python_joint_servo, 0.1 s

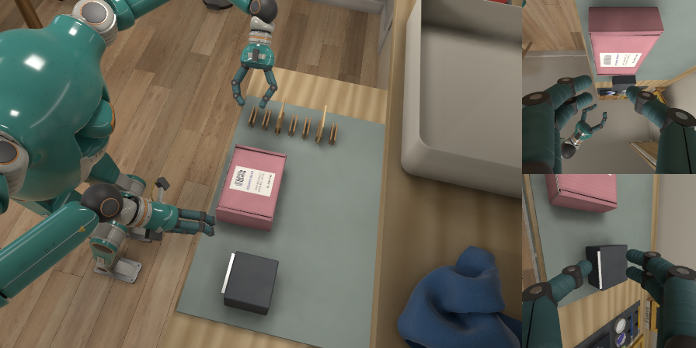R joints 89 100 -54 137 72 -55 67, 501 -226 1006, 65 26 -71, 73 1 68, 40, tips 0 -29 145, 12 28 146, -12 28 146. L joints 96 82 -59 98 -48 64 32, 530 160 1019, 7 -72 -69, 100 1 9, 40, tips 0 29 146, 12 -28 147, -12 -28 147. Torso joints 406. Base. Camera 658 -561 1828, -6 53 -85, 97 22 7
right.servo_j([1.558, 1.746, -0.935, 2.390, 1.261, -0.953, 1.161])
right.gripper.move(0.040)
right.move_thumb(0.000, -0.029, 0.145)
right.move_index(0.012, 0.028, 0.146)
right.move_middle(-0.012, 0.028, 0.146)
left.servo_j([1.671, 1.432, -1.035, 1.716, -0.844, 1.117, 0.558])
left.gripper.move(0.040)
left.move_thumb(0.000, 0.029, 0.146)
left.move_index(0.012, -0.028, 0.147)
left.move_middle(-0.012, -0.028, 0.147)
torso.move(0.406)
base.move(0.000, 0.000, 0.000)

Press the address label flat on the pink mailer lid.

finish()
